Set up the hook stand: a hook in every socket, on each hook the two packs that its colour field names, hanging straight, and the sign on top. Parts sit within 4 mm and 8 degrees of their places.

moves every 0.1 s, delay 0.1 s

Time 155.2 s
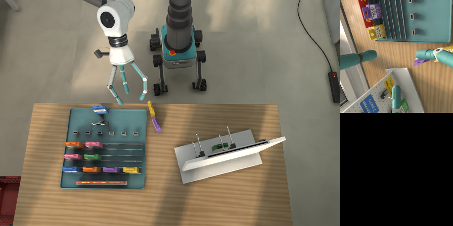C573 R461722332507581442566540563072t500457699i537521699m463521700e389667434

R443544525506512494500
R443546524504510495500
R444548523502508496500
R445549523500507496500
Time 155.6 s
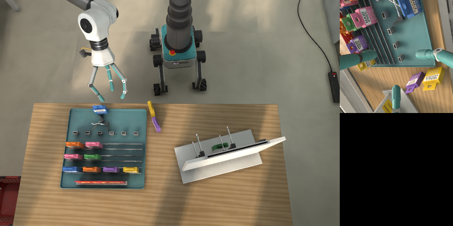C573 R442738340506584446577530556072t500457699i537521699m463521700e379682447

R449550521499506497500
R457549516498504498500
R468546508498503499500
R482540499
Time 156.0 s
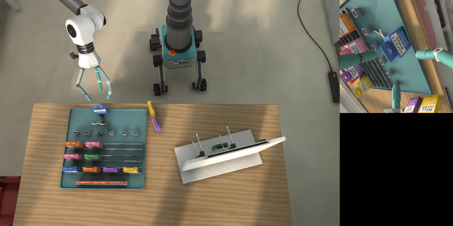C573 R425755346506583445582528551072t500457699i537521699m463521700e374696464

R494531494
R500517494
hold
hold
